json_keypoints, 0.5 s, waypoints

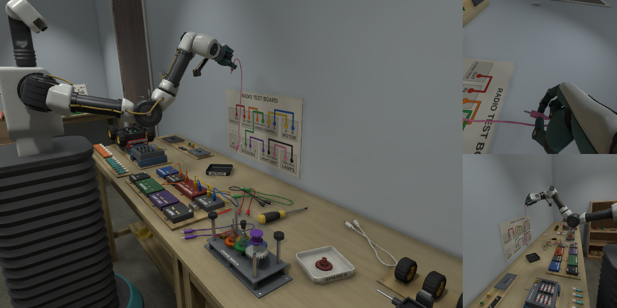R 727 -267 482, 87 -7 -48, 22 94 26, 0, tips 17 35 106, 20 56 107, 6 46 63, -10 43 56, -22 42 50. Base. Camera -50 -1358 533, 54 79 -31, 82 -57 -3
{"arm": {"points": [622.5, -258.6, 539.9, 725.0, -277.0, 479.4, 729.6, -257.9, 484.8], "thumb": [16.5, 35.4, 105.8], "index": [20.2, 55.9, 107.5], "middle": [6.3, 45.7, 62.7], "ring": [-10.1, 42.8, 56.0], "little": [-22.1, 42.1, 50.3]}, "base": [0.0, 0.0, 0.000]}

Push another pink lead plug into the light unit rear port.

{"arm": {"points": [637.0, -247.1, 527.8, 745.5, -263.8, 478.3, 749.7, -245.2, 485.2], "thumb": [19.1, 50.2, 97.5], "index": [21.5, 41.9, 98.3], "middle": [6.3, 45.7, 61.2], "ring": [-10.1, 43.8, 54.5], "little": [-21.5, 41.7, 50.5]}, "base": [0.0, 0.3, 0.000]}
